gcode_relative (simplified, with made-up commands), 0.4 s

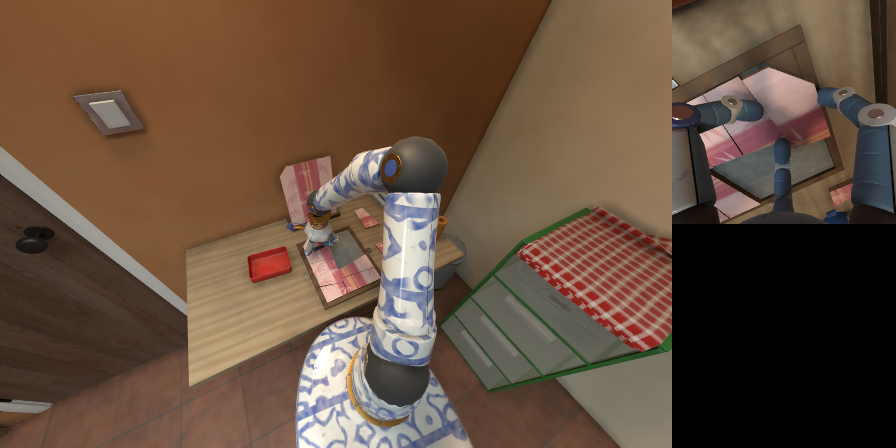R 519 29 833, 20 4 -98, 67 -73 10, 53, tips 0 -30 133, 38 22 147, -26 13 133. Base. Camera 15 126 1499, 64 -22 -74, -32 -95 0

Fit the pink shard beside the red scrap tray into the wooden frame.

G91 G1 X-0.2 Y-0.8 Z-0.5 A-0.1 B0.4 C0.1 S38.3
